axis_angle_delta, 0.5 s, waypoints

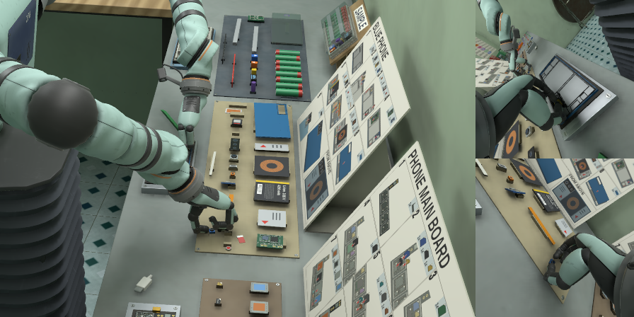R 487 -206 1, 0 1 -100, 97 25 0, 5, tips 15 27 90, 15 53 91, 5 37 62. L 416 56 17, 2 -1 -100, 1 100 -1, 2, tips 16 -28 90, 16 -48 91, 5 -38 52. Base. Camera 530 -1356 853, -1 86 -52, 100 4 5

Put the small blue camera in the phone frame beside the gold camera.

right position: 0.0 0.0 0.0; gripper: 0.0; thumb: 0.0 0.5 0.0; index: 0.1 -0.7 0.1; middle: 0.0 0.0 -0.1
left position: 0.0 0.0 -0.1; gripper: 0.5; thumb: 0.0 0.2 0.0; index: 0.0 -0.2 0.0; middle: 0.0 0.0 0.0
base: 0.0 0.0 0.0
